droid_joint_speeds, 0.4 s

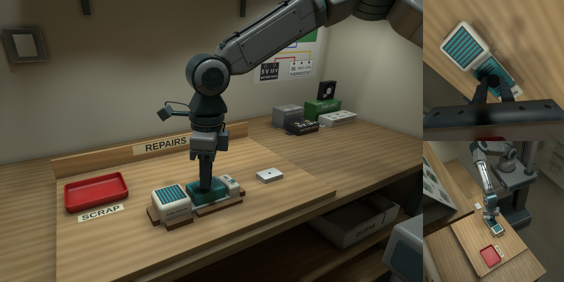R joints -16 56 53 90 -49 60 -156, 435 434 79, 1 2 -100, 85 -52 0, 22. Torso joints 566. Base. Camera -19 617 387, 84 -36 -41, -40 -92 0

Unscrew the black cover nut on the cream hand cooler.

[-0.07, -0.07, -0.14, 0.00, 0.12, -0.07, 0.60, 0.69, 0.000, 0.000, 0.000, 0.000]
